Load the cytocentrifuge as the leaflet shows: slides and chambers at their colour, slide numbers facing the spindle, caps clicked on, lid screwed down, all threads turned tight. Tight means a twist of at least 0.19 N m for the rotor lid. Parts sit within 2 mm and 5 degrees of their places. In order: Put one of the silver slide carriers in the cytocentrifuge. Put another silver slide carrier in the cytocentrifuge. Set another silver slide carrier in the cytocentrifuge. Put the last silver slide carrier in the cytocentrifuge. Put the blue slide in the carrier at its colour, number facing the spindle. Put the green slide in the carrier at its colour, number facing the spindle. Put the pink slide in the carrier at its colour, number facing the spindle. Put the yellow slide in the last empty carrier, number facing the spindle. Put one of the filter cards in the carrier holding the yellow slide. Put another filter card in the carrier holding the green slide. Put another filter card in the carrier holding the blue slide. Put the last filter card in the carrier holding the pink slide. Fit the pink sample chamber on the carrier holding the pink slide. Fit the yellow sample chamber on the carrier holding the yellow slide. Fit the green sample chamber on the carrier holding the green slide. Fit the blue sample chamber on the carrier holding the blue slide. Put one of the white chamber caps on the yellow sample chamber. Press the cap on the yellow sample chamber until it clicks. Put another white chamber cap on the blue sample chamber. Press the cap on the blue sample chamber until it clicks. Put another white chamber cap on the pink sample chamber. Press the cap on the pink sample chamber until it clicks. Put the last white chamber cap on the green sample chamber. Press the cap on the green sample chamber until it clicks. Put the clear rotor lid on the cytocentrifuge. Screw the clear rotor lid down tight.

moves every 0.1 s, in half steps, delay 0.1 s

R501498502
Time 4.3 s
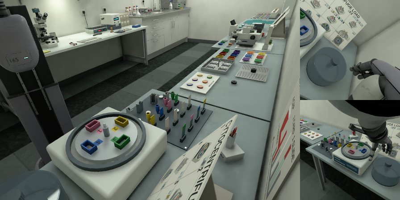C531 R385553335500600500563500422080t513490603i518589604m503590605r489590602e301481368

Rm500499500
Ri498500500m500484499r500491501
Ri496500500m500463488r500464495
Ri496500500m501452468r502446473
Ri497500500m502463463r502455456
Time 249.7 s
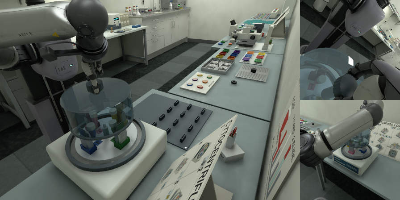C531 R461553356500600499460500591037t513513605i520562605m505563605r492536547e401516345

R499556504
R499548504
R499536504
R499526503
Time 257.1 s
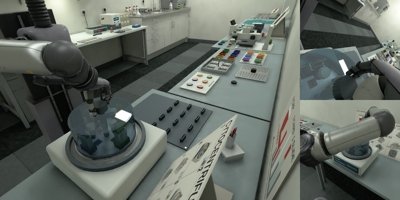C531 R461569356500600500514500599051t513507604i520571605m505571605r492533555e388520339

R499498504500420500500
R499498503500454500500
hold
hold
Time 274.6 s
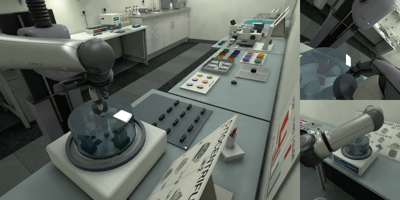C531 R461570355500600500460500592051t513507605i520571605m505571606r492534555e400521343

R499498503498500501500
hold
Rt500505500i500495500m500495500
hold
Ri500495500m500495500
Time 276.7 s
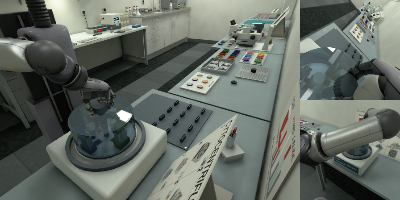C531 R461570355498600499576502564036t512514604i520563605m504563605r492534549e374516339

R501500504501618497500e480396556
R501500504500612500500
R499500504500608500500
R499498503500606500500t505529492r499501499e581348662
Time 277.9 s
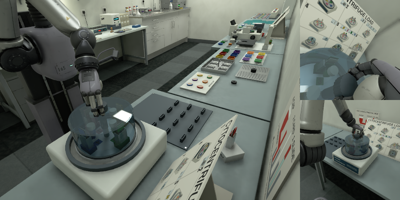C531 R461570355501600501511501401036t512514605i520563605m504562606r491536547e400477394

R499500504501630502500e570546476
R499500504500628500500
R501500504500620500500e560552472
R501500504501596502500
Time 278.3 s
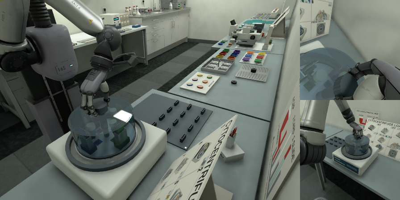C531 R461570355502600500437501422036t512514605i520563605m504562606r491536547e412484393

R499500504501570502500
R499500504500540500500
R499500504500520500500t510529492m500485495
hold
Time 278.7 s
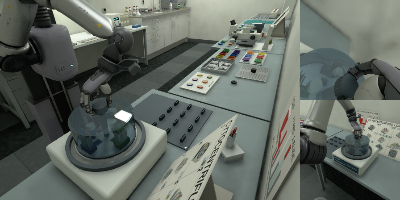C531 R461570355501600499412501452036t507515604i520563605m505564606r491536547e418491390

hold
Rt512529491i497485496
hold
R499500504500510500500t513529491m499484494
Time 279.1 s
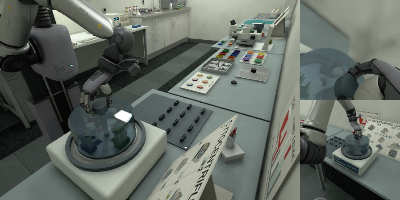C531 R461570355501600500411500454036t507515604i520563605m506564606r491536547e419491390

R499498504500520500500
R499498504500526500500
R499498504499526498500t512529491
R499500504499520498500
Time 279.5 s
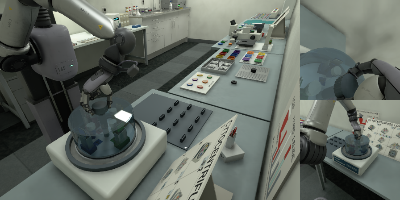C531 R461570355500600499407500463036t508515604i520563605m507564605r491536547e420492389

Rt515529491
hold
R499498504t518529491m497483494
hold
R499498504502504499500
R499498504502510499500t519530490
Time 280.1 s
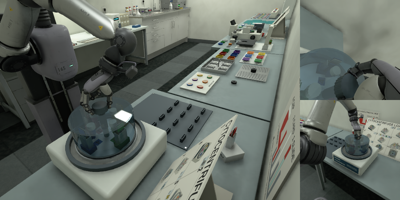C531 R461570355501600499405500468035t507515604i521562605m507564605r491536547e421493389

R499498504500516500500
R499498504500522500500
R499498504500522500500
R501498502500518500500
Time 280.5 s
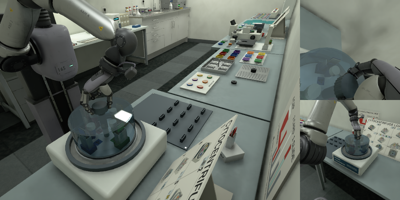C531 R461570355500600500403500474035t507515604i521563605m506564605r491536547e421494388

Ri496483496m499484495
hold
hold
R500498500499504498500t511515498i497491499m500492498
Rt500499500i500499500m501500500
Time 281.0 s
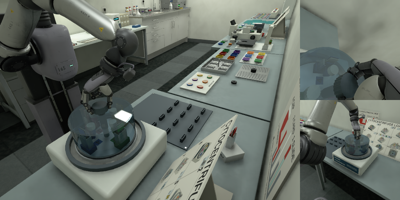C531 R461570355500600500402500480035t507516604i522563605m505563605r491536547e422495388

R500498500499502498500t500498500i500501500m500502500
R501496502t501497500i500503500m500503500
R501486502t502497500i500504500m500503500e493494494
R499470503t503492500i499508500m500507500r500499502
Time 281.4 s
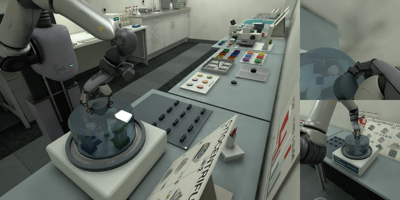C531 R461570355501600499402501480039t505513604i522565605m505566605r491536547e421494388

R495450504500500500500t504487500i499514500m500514500r500499504
R488436509t504489501i498510500m500511500
R469428520t504494501m500506500r501499505
R450428531r501499505
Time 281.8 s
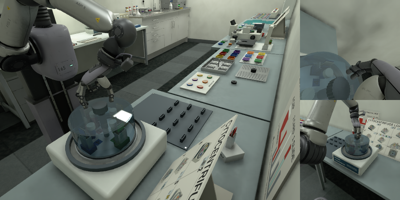C531 R460563355501600499402501480062t509502604i521577606m505577606r491535550e419491388

R435434539t502500500e433442531
R433444539r500500503
R445458531
R461470523
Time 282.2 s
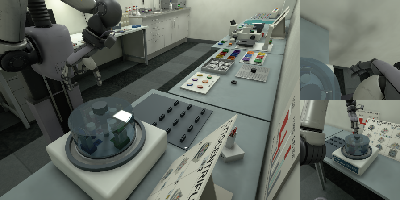C531 R451551361501600499402501480065t512500605i520578606m505578605r492534555e408482393

R479482512
hold
R497498503
hold
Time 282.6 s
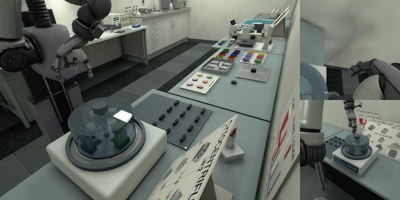C531 R445547364501600499402501480065t512500605i520578606m505578605r492534556e403478396

hold
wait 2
R502500499
hold
hold
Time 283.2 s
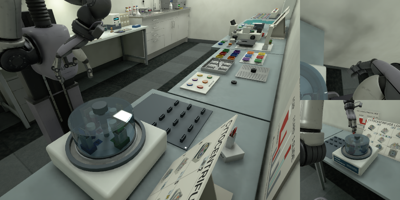C531 R445548364501600499402501480065t512500605i520578606m505578605r492534556e403478396

hold
hold
hold
hold
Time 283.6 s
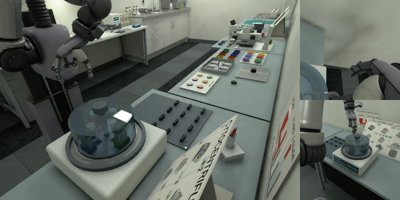C531 R445548364501600499402501480065t512500605i520578606m505578605r492534556e403478396

hold
hold
hold
hold
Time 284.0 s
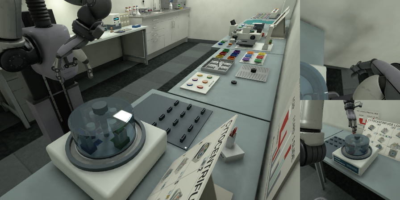C531 R446548364501600499402501480065t512500605i520578606m505578605r492534556e403478396

done
